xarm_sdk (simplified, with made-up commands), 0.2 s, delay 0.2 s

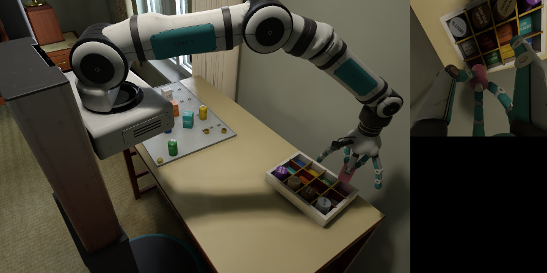R 634 -401 151, -1 1 -100, 97 24 0, 32, tips 0 -23 146, 90 -29 144, 14 20 146, -14 20 146, -89 -29 145. Base. Camera -123 -594 799, 48 60 -64, 78 -62 0
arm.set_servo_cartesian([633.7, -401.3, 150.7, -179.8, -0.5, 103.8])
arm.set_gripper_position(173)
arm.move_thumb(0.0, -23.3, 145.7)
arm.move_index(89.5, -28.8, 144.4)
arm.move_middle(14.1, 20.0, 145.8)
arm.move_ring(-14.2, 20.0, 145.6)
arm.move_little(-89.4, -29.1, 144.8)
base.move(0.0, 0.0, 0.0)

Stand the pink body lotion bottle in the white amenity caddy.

arm.set_servo_cartesian([639.2, -411.6, 139.2, -180.0, 0.0, 103.8])
arm.set_gripper_position(94)
arm.move_thumb(0.0, -9.1, 138.2)
arm.move_index(89.6, -28.8, 144.3)
arm.move_middle(4.5, 8.0, 138.0)
arm.move_ring(-6.3, 9.2, 139.8)
arm.move_little(-90.0, -29.1, 144.8)
